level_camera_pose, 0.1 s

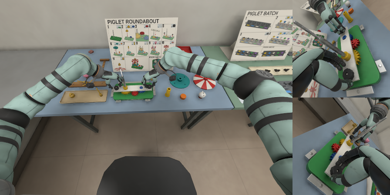R 17 463 380, -1 100 0, -100 -1 -2, 20, tips 13 22 105, 20 56 105, 6 55 105. L -173 456 372, -1 100 -1, -90 -1 -44, 33, tips 12 -17 105, 20 -62 105, 5 -62 105. Base. Head 1 46. Camera 518, 0 84 54, 100 0 0
R504616345499600500400499498020t500500500i500500500m500500500 L457614343499600499410499456033t500500500i500500500m500500500 B500500500 E500500

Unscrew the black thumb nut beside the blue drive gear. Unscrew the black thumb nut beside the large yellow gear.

R504616345499600500400499498006t501507498i500496499m500498499 L457616343499600499410499456033
